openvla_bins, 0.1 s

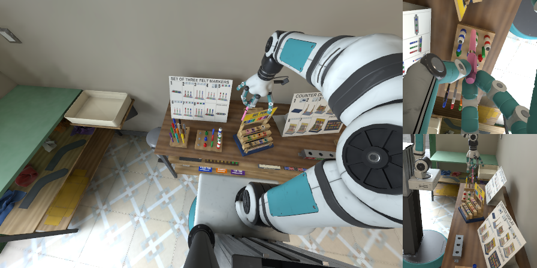R 221 -143 625, -6 46 89, -74 58 -35, 7, tips 0 -12 146, 89 -29 145, 7 9 146, -6 9 146, -91 -30 144. Base. Camera 844, 0 -51 -86

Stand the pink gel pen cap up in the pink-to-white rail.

143 127 132 127 131 133 0 128 128 128 128 128 128 128 128 128 128 128 128 128 128 128 128 128 128
